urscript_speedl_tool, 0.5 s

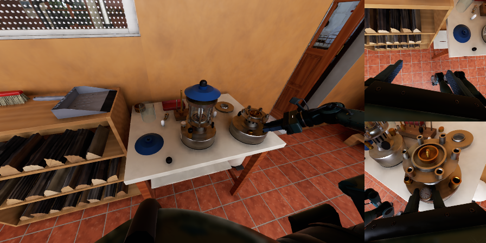R 408 398 432, -59 70 40, 56 0 83, 29. L -436 201 110, 1 91 42, 100 0 -3, 110. Base. Camera 492, 0 64 77, 100 0 0

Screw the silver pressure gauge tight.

speedl(in_tool([-0.002, 0.001, 0.001, -0.75, 0.00, 0.72]), a=5) # right
rq_move(215) # right
speedl(in_tool([0.000, 0.000, 0.000, 0.00, 0.00, 0.00]), a=5) # left
rq_move(0) # left
set_base([0.000, 0.000, 0.000])
